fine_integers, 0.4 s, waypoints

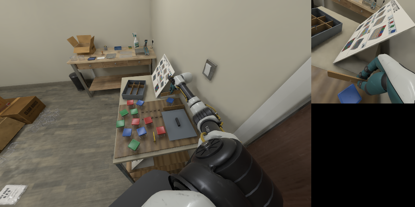R 519 -618 114, 13 21 -97, 81 -59 -2, 0, tips 14 38 124, 24 50 125, 6 54 125, -10 42 56, -22 42 50. Base. Head -40 43. Camera 58 -69 661, 55 -46 -70, -64 -77 0
51907,-61774,11369,-26677,-13583,-3231,0,1417,3805,12447,2352,4958,12538,618,5361,12477,-1007,4220,5597,-2205,4198,5048,0,0,0,-6902,7544

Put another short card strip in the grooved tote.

52019,-61257,11672,-26716,-13615,-3167,0,1655,5092,12003,2310,4815,12427,612,4886,12308,-959,4090,5709,-2136,4114,5084,3675,7894,-565,-6895,7544
